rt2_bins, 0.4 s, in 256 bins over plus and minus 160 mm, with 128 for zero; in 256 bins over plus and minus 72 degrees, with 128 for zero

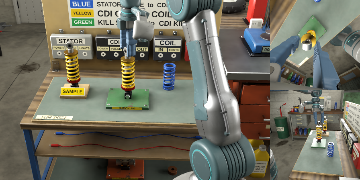R 582 105 242, 1 0 -100, -98 -18 0, 48. Base. Camera -538 370 777, 83 -21 -52, -24 -97 0

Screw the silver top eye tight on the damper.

0 137 117 128 129 128 214 120 128 128 128
